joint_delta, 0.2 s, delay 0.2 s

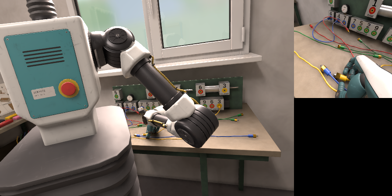R joints -35 30 122 24 -37 39, 298 -269 -2, 11 44 -89, 97 -25 0, 12, tips 18 27 106, 18 64 108, 6 44 74, -10 40 66, -21 39 59. Torso joints 335. Base. Camera -540 -144 478, 94 -18 -29, -23 -96 -14

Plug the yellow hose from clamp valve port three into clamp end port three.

R501495496499502494498t499499501i500492500m500500500l499500500 B500500500
